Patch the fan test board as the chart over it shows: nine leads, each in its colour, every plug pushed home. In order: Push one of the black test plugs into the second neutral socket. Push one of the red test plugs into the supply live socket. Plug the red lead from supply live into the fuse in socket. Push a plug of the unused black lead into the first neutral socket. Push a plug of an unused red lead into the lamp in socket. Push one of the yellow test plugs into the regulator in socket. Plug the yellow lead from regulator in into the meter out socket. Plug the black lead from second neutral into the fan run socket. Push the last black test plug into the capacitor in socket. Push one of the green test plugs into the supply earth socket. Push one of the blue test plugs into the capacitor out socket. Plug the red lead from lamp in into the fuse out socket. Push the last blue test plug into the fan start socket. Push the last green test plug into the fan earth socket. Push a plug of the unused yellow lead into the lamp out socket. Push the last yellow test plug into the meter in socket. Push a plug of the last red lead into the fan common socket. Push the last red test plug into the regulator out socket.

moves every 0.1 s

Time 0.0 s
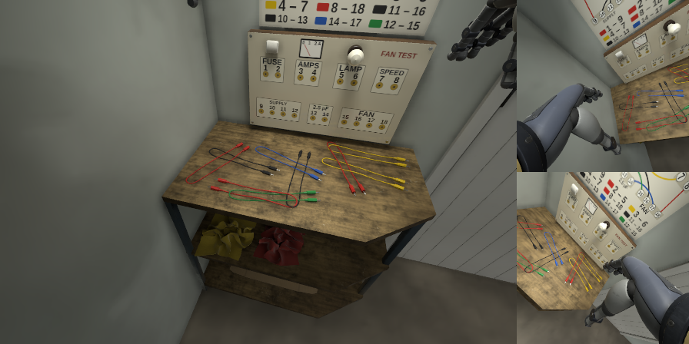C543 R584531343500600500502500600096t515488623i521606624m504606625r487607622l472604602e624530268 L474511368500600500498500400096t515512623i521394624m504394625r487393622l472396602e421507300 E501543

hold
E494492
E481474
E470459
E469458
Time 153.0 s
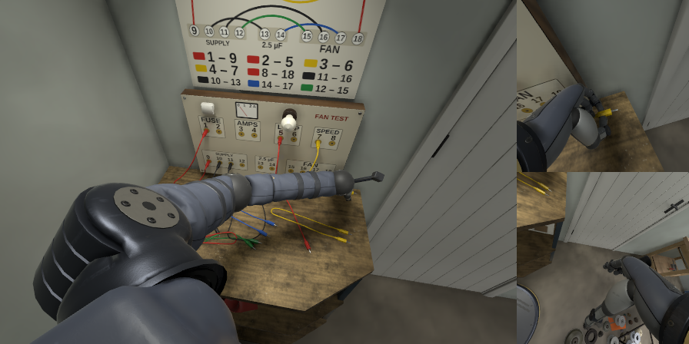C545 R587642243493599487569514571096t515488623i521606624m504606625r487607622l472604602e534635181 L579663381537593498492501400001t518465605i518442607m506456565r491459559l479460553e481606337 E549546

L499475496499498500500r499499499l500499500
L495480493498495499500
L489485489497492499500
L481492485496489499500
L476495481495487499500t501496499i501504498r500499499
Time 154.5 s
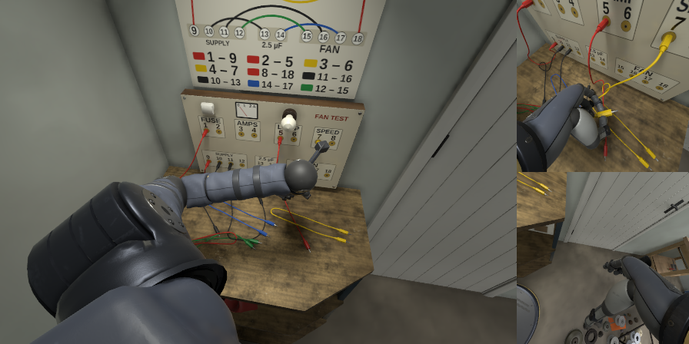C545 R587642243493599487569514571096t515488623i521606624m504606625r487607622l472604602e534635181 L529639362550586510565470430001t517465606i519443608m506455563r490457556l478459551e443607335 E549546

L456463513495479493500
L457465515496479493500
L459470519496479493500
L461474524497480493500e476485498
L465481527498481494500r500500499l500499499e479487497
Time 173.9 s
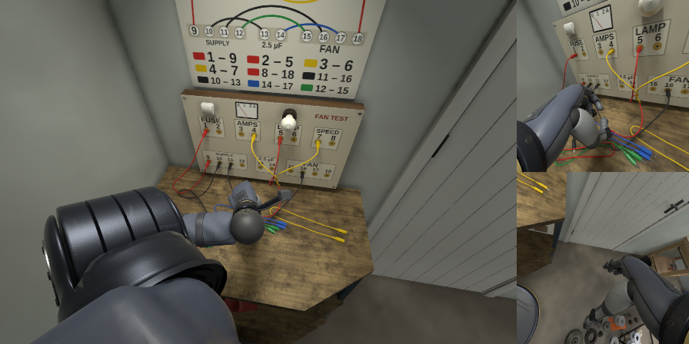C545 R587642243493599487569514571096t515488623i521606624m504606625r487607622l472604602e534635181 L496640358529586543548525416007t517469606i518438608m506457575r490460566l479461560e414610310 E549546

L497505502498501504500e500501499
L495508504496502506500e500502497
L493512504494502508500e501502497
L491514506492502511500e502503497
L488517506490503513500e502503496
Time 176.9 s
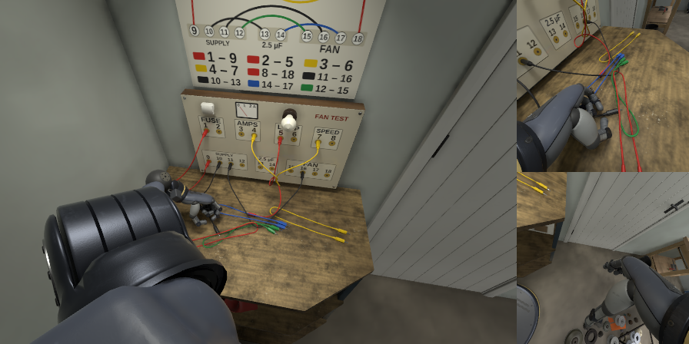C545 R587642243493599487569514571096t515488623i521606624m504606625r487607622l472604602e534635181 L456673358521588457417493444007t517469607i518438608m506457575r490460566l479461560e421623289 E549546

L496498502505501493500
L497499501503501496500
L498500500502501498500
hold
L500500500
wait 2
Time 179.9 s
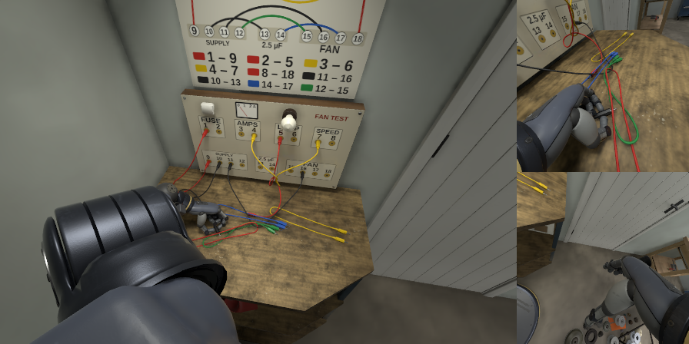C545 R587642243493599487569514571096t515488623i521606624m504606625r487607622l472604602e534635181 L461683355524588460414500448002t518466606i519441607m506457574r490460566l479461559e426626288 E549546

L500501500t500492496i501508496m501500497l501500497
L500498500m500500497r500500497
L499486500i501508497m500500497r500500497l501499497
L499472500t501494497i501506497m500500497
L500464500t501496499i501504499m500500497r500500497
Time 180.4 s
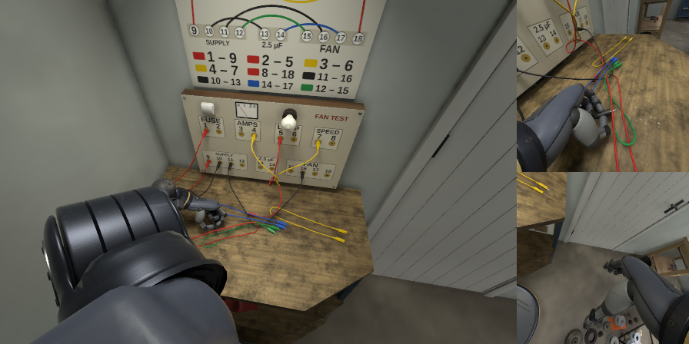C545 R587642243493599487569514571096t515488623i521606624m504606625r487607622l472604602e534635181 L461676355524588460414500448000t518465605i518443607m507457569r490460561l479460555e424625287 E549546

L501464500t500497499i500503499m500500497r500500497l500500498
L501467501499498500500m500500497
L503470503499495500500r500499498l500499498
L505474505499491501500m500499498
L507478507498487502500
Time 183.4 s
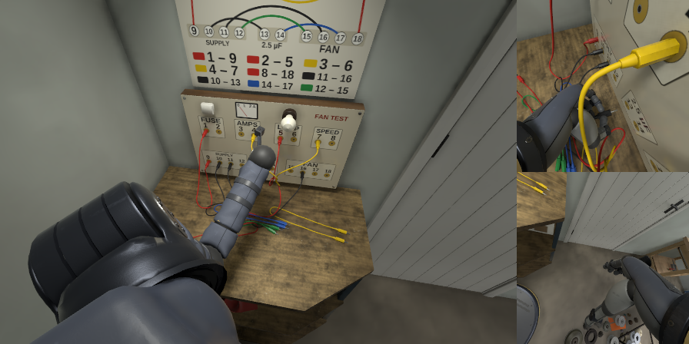C545 R587642243493599487569514571096t515488623i521606624m504606625r487607622l472604602e534635181 L499657396543581540590460484002t518465606i519443608m506455564r490458557l478459552e465631303 E549546

L502515512
L501510507
L501504503
hold
L500500500
hold
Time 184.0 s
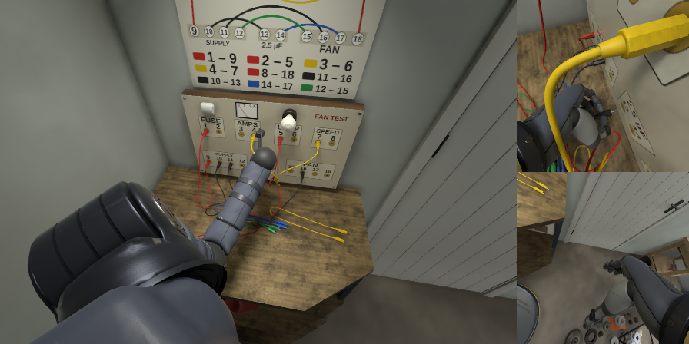C545 R587642243493599487569514571096t515488623i521606624m504606625r487607622l472604602e534635181 L499661399543581540590459484002t518465606i519443608m506455564r490458557l478459552e467631304 E549546

hold
L500500504t501495498l501500500
L500500507t501494497i501506497r500499499
L500499507l501500499
L500499505t501493497m500500499l500500499
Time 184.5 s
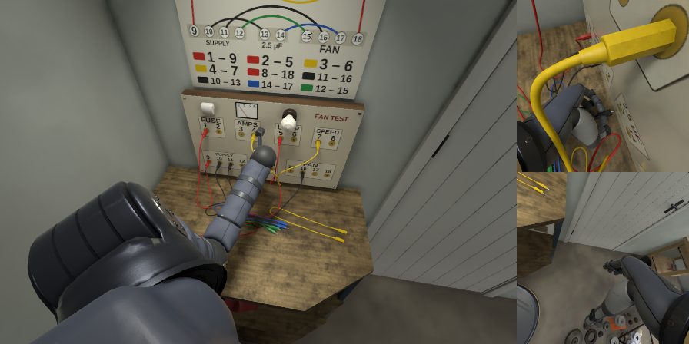C545 R587642243493599487569514571096t515488623i521606624m504606625r487607622l472604602e534635181 L499661401544580540590459484001t518465606i519443608m506455564r490457557l479459552e467630306 E549546

L500500504
L500500503
L500498502t501494497
L501497503
L501497504t502492496i501508496
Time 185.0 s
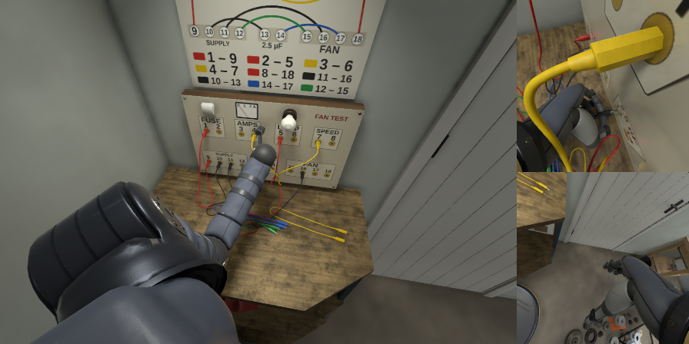C545 R587642243493599487569514571096t515488623i521606624m504606625r487607622l472604602e534635181 L499660402543581540590459484001t517465606i519442608m506455563r490457556l478459551e468630307 E549546

L501496504t502491495i501509495
L501497505502499500500t502490495i502511494
L501499505502499500500t501491496i502510495r500500499
L501500504t501490495i502511494
L501499503501500500500t502488494i501512493
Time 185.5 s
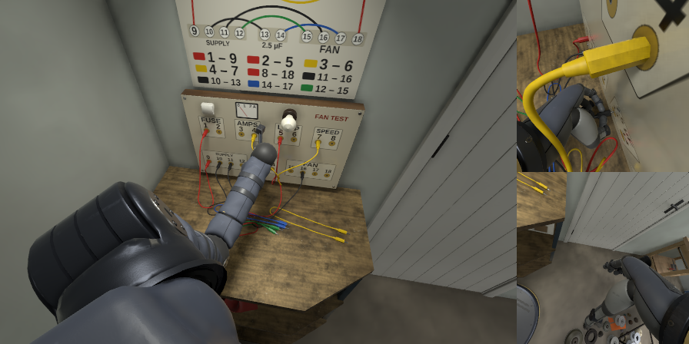C545 R587642243493599487569514571096t515488623i521606624m504606625r487607622l472604602e534635181 L500659404543580542590460485001t517465606i520442608m506455563r490457556l478459551e469629308 E549546

Lt502487493i501514492
Lt502486492i500514491
hold
L501501501500500500500t503488493i501513492
Lt502492496i501509495
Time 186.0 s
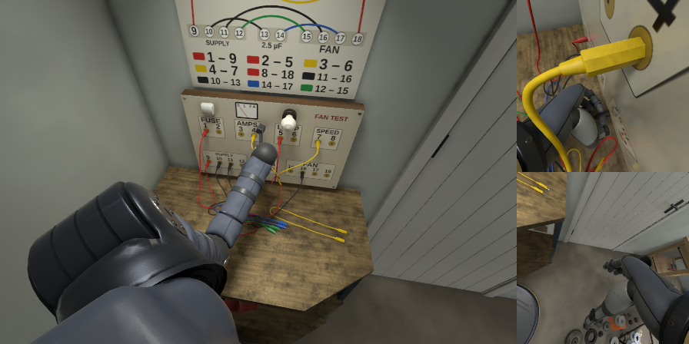C545 R587642243493599487569514571096t515488623i521606624m504606625r487607622l472604602e534635181 L500659404543579543590460484001t516464606i518442608m506455563r490457556l478459551e469629308 E549546

Lt502494497i501507496
hold
Lt503492496i502509495
L500500503502499499500t503488494i503512493
L501500505503498499500
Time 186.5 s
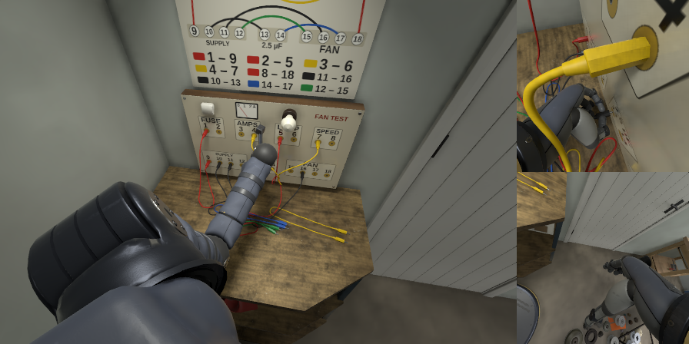C545 R587642243493599487569514571096t515488623i521606624m504606625r487607622l472604602e534635181 L500660405543579544590459485001t516465606i524442609m506455563r490457556l478459551e469629308 E549546

L502500508504498499500t503486493i501514491
L503500511504499499500t504483491i495515490
L504501510504499500500t505481489i497516490
L504502509503499500500t506478486i503520486
L503502508t506477485i504522484
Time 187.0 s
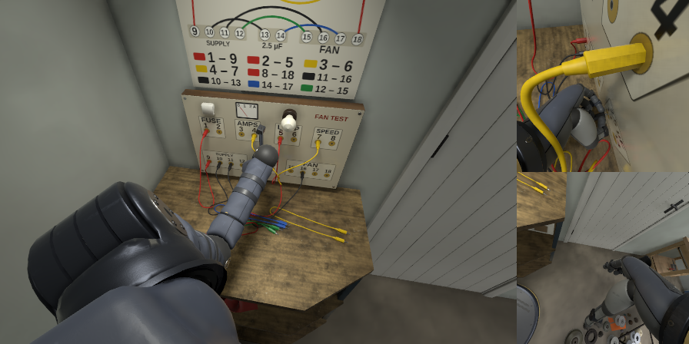C545 R587642243493599487569514571096t515488623i521606624m504606625r487607622l472604602e534635181 L500659408542575550590460484001t514464606i518442609m506455563r490457556l478459551e470629309 E549546

R500500501 L502502508t507476484i506523482
L502501507
L501501507
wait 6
L500501504t506477485
L500500500t505481489i504519487m500500502r500500501l500500501
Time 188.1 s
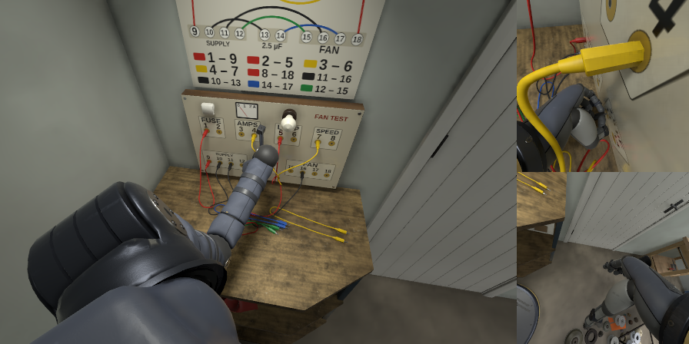C545 R587642243493599487569514571096t515488623i521606624m504606625r487607622l472604602e534635181 L501659408543575550590460484000t515464606i518442609m506455563r490457556l478459551e470629309 E549546

L499501495t504492496i502508494m500501506r500501504l500501503
R500500501 L499501488t503502501i500497498m500502510r500502508l501502507
L498502481t502505502i499495499r500502505l501502505e491506486
L497503478t500505501i499494499m500500506e485506486
L499503485t500504500i499496500r500500502l500500503e485503492
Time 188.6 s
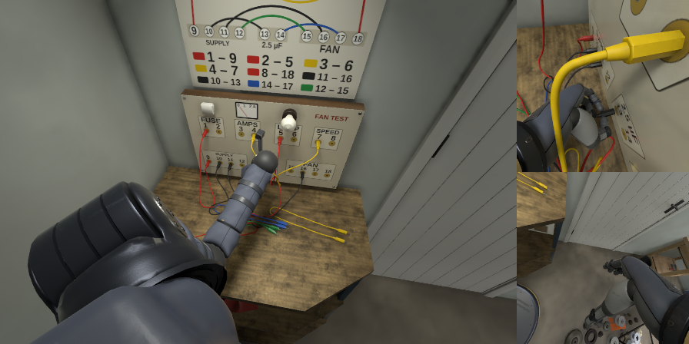C545 R587642243493599487569514571096t515488623i521606624m504606625r487607622l472604602e534635181 L500660401543575550590460484006t518468607i518438607m507457573r490459562l479461557e466631303 E549546

R500500500 L500502494t500501499i500499500e489500499
L501502499500500500500r500500502e494500500
L500501500t500499500r500500502
hold
Li500501500
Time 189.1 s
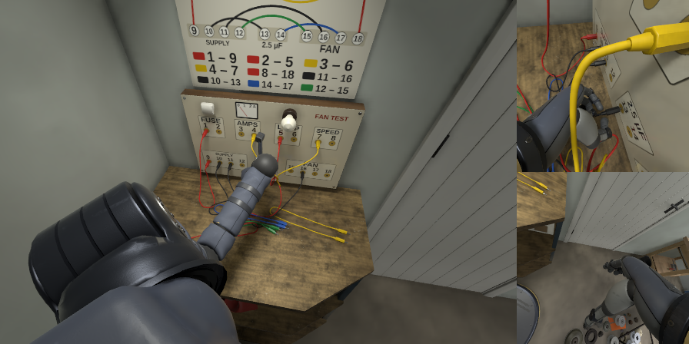C545 R587642243493599487569514571096t515488623i521606624m504606625r487607622l472604602e534635180 L500660399542575551590460484007t518469607i518437607m507456574r490459565l478461559e463631303 E549546

Lm499500500
L500500500
L499500500t499496500i500505501
L499499500
L499498501t500496500i501505500r500501500
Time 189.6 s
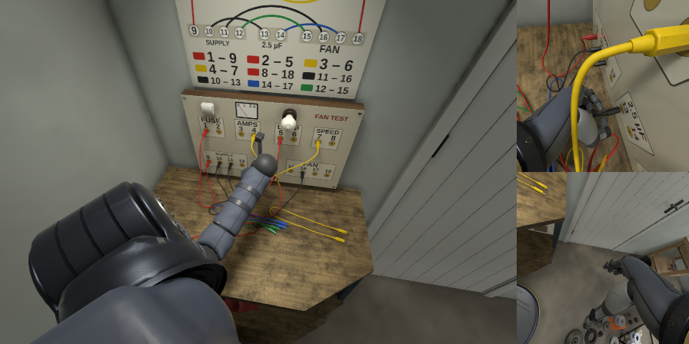C545 R587642243493599487569514571096t515488623i521606624m504606625r487607622l472604602e534635180 L499660399543575551590460484003t517466607i518440609m506457574r490459566l478461559e463631303 E549546

Li501506499
Li501506499
Lt500502500i500505500m501500500
L500500501t500499498i500503498
L501499503t501490494i502510494m500500498r500499498l501500498
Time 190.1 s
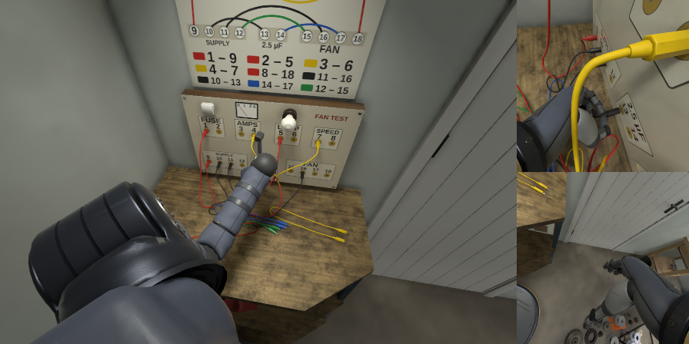C545 R587642243493599487569514571096t515488623i521606624m504606625r487607622l472604602e534635181 L499660400542575551590460484000t517465607i519446608m506457574r490460566l478461559e463631303 E549546

L501499505t502482490i503516489m500500497r500500497
L502498508t503481489i504517489m500500497l501500497
R500500501 L503498511m500500497r500500497
L504498513i504518488m500500497r500500497l500500498
L504498514m500500497l500500498
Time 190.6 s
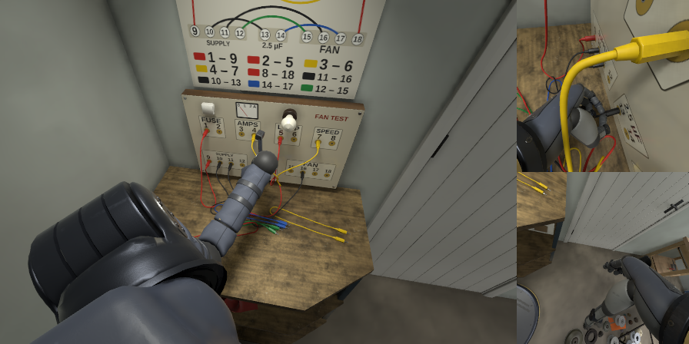C545 R587642243493599487569514571096t515488623i521606624m504606625r487607622l472604602e534635181 L500660402542576550590460485000t517463606i519446608m506457569r491460562l479461556e464631306 E549546

L504498516m500500497r500500497l500500498
L505498518
L504498520m500500497r500499497l500499498
hold
hold
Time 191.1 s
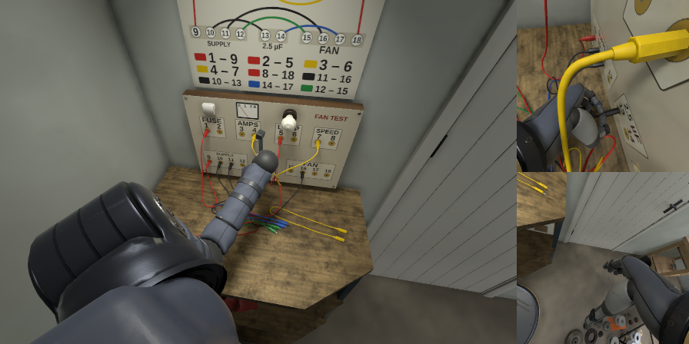C545 R587642244494599487569514571096t515488623i521606624m504606625r487607622l472604602e534636183 L500660403542576550590460485000t517463606i519446607m507456565r491459558l479460553e465630308 E549546

Lt503482489m500499498r499499499l500499498
hold
hold
L502499510501500500500t503484491i504516490
L499498500500501500500t502492495i502507495m500501504r500500503l500500502
L495493491499505501500t501502499i500496499m500502508r500501504l500501503
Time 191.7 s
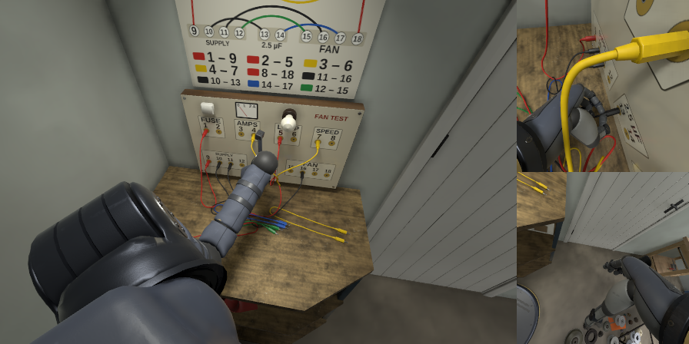C545 R587642243493599487569514571096t515488623i521606624m504606625r487607622l472604602e533635180 L499659400542576550590460485000t518463606i519446608m507456565r490459558l478459552e464631303 E549546

L490486482499510502500t500506501i499491500m500500507r500501508l500502505e477503490
L488483474500516504500t499507501i498491500m500500506r500501507e467502487
L490487473501522505500t499505501i498494501m500499504e463500486
L493492477501525505500l501500502e460497486
L494494479501527505500
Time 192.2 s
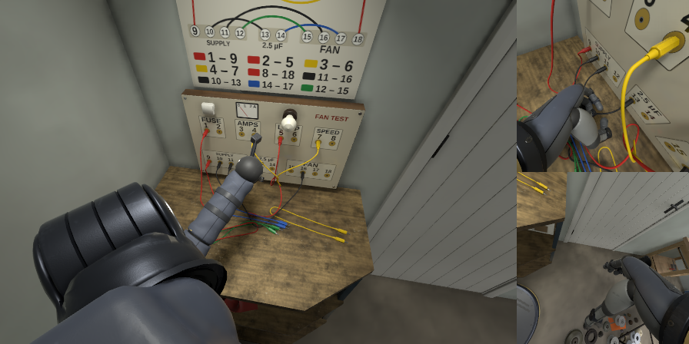C545 R587642243493599487569514571096t515488623i521606624m504606625r487607622l472604602e534635181 L495653388551579534582467453007t517469606i518437608m507456574r490460566l478461557e448631298 E549546

L495494479502528506500i500501500
R500500499 L495494477503529506500l500500502
L497495476503529505500
L498497476503529504500e457481493
L500498477504529504500e458478495
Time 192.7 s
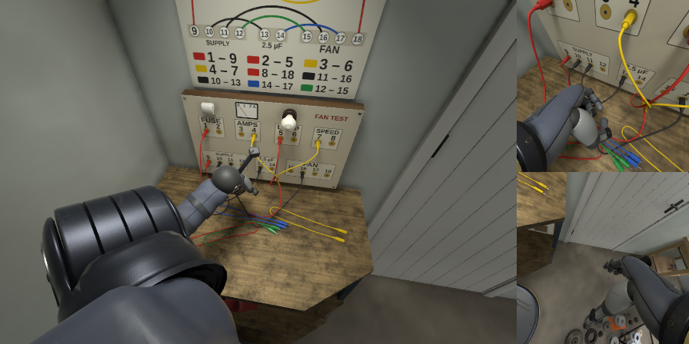C545 R587642243493599487569514571096t515488623i521606624m504606625r487607622l472604602e534635181 L493651375555583510549478416007t517469606i518438608m507456574r490460566l478461559e425624292 E549546

L501498478505529504500e461476496
L502499477505529503500e465475498
L504499476505529503500e467473501
R500500500 L506500477506529502500e471472505
L509502480506529501500e475471511
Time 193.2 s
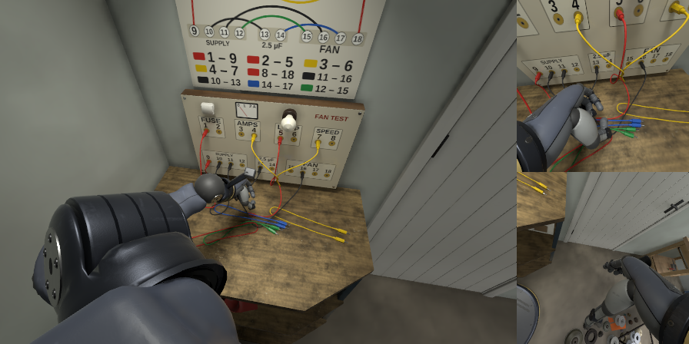C545 R587642243493599487569514571096t515488623i521606624m504606625r487607622l472604602e534635181 L495651362550586490499489401007t517469606i518438608m507456574r490460566l478461559e407611292 E549546

L510505483505528501500e480473516
L511507485505526500500e485473521
L511512488505522500500e490478522
L510518491504519500500
L509524493503516499500
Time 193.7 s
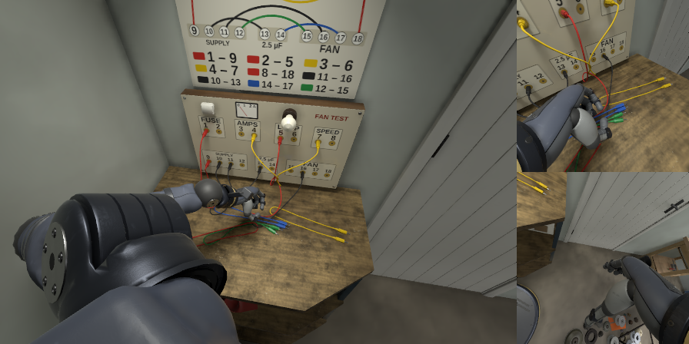C545 R587642243493599487569514571096t515488623i521606624m504606625r487607622l472604602e534635181 L500657355542588478458498409007t517469606i518438608m507456574r490460566l478461559e400598303 E549546

L509528496503512499500
L505534498502507500500
L502535499
L500525500
L500511500
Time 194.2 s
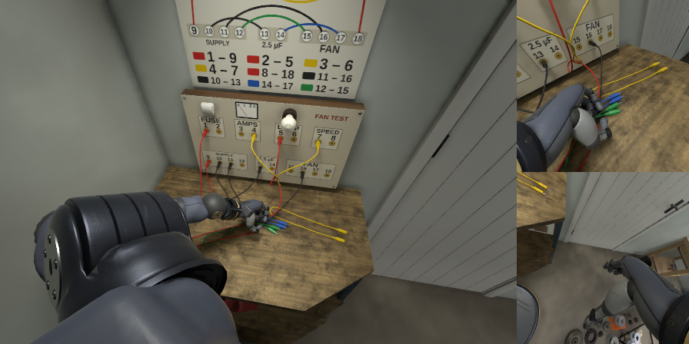C545 R587642243493599487569514571096t515488623i521606624m504606625r487607622l472604602e534635180 L502673354540588476450500414007t517469606i518438608m507456574r490460566l478461559e404601308 E549546

L500503500
hold
hold
hold
L505504499505501497500
L511508498510503493500
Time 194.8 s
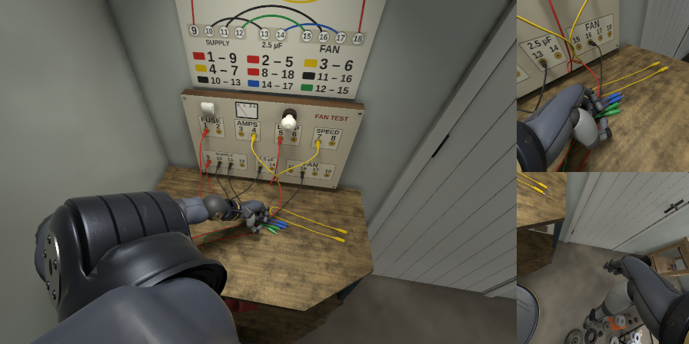C545 R587642243493599487569514571096t515488623i521606624m504606625r487607622l472604602e534635180 L503674354542588479449503414007t517469606i518438608m507456574r490460566l478461559e405602306 E549546

L513510496512504492500
L512510496511503493500
L508511498509502495500
L505512499506501496500
L502510500
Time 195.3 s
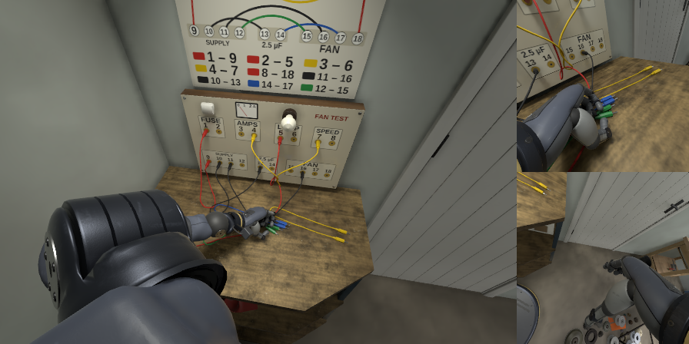C545 R587642243493599487569514571096t515488623i521606624m504606625r487607622l472604602e534635181 L508679353551586492447524419007t517469606i518438608m507456574r490460566l478461559e409609301 E549546

L501507500
L500503499
L498502497
L496501494
L494501492
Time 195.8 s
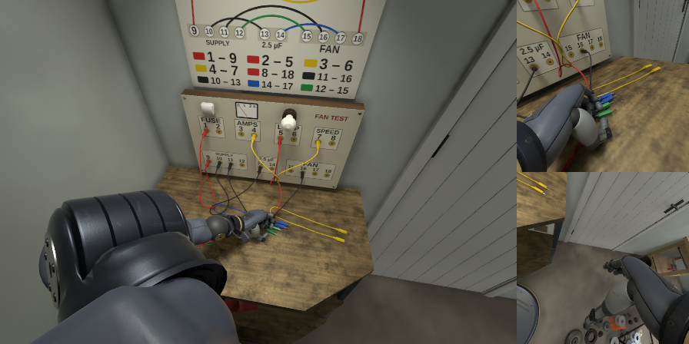C545 R587642243493599487569514571096t515488623i521606624m504606625r487607622l472604602e534635181 L508681352551585492447524419007t517469606i518438608m507456574r490460566l478461559e409610300 E549546

L494500491
L494500491
L494500490
L494499491
L497494496498501502500
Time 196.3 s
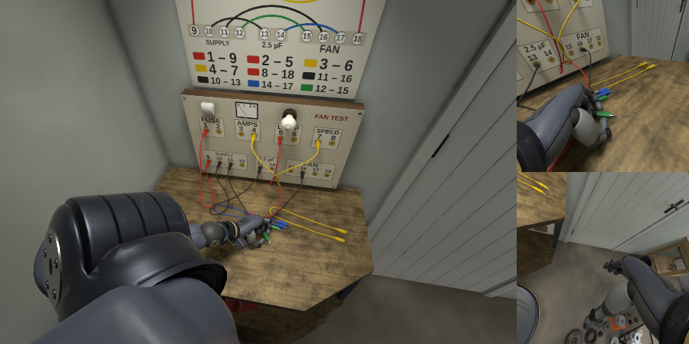C545 R587642243493599487569514571096t515488623i521606624m504606625r487607622l472604602e534635181 L504681347551586492447524419007t517469606i518438608m507456574r490460566l478461559e406609295 E549546

L501488500495501503500
L503487504493500504500
L504489505491500506500
L505490506490500507500
L504491506490500507500
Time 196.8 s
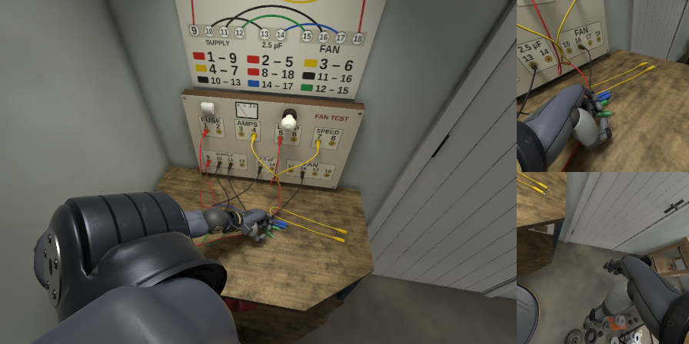C545 R587642243493599487569514571096t515488623i521606624m504606625r487607622l472604602e534635181 L505676348543588480445508417007t517469606i518438608m507456574r490460566l478461559e406605303 E549546

L503495505493500505500
L502498502496500502500
hold
hold
L500499500
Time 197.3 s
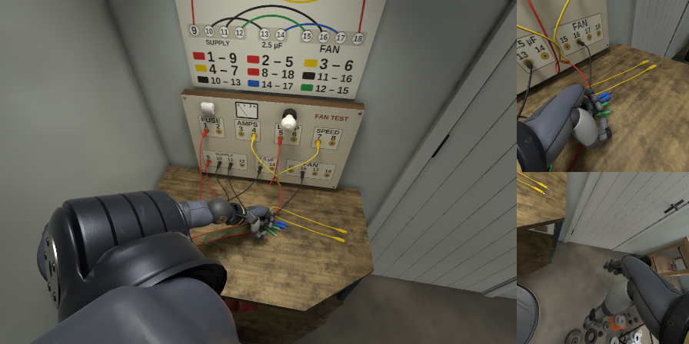C545 R587642243493599487569514571096t515488623i521606624m504606625r487607622l472604602e534635181 L506674349539588474445500417007t517469606i518438608m507456574r490460566l478461559e407603308 E549546

hold
hold
hold
hold
hold
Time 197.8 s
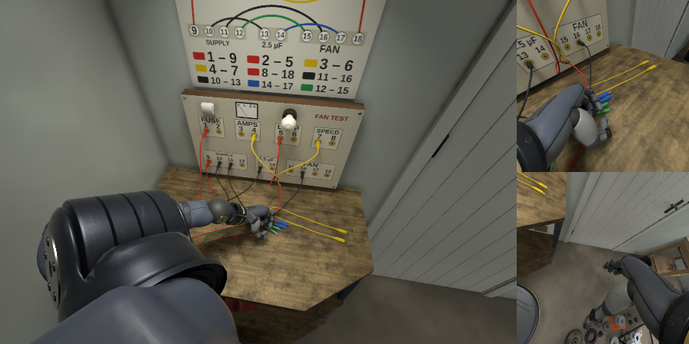C545 R587642243493599487569514571096t515488623i521606624m504606625r487607622l472604602e534635181 L506674349539588474445500417007t517469606i518438608m507456574r490460566l478461559e406603308 E549546

L501503502504502497500
L502507504508504495500
L502509505510505494500
L503509505509504494500
L502510504507503496500
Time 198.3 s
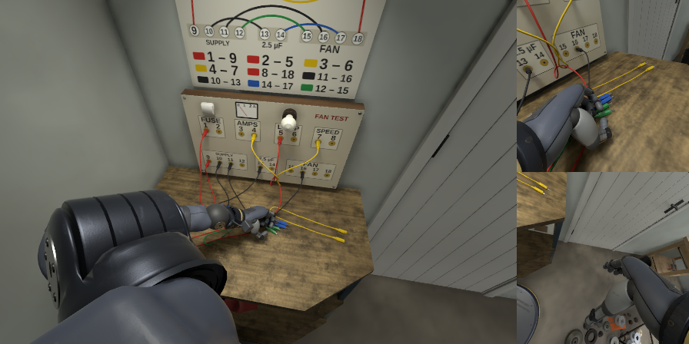C545 R587642243493599487569514571096t515488623i521606624m504606625r487607622l472604602e534635181 L507677351545587482440515421007t517469606i518438608m507456574r490460566l478461559e407603309 E549546

L501510502504502497500
L500509501
L500506500
hold
L498503497i500499501
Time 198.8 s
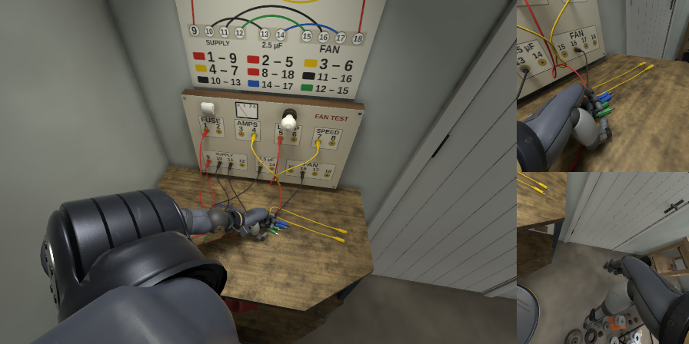C545 R587642243493599487569514571096t515488623i521606624m504606625r487607622l472604602e534635181 L508681352548587485440520423007t517469606i518438607m507456574r490460566l478461559e409603311 E549546

L496503494
L493503491
L492502490i499498502
L492502490
L492502490i499499502
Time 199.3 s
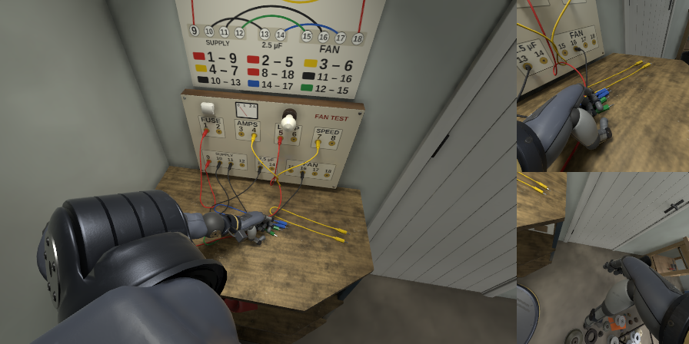C545 R587642243493599487569514571096t515488623i521606624m504606625r487607622l472604602e534635181 L505681348548587485440520423007t517469606i518437608m507456574r490460566l478461559e406603308 E549546

L493501491499500501500
L498493496497500503500
L502486502494500505500i500501499
L506483506491500507500
L506485508490500508500
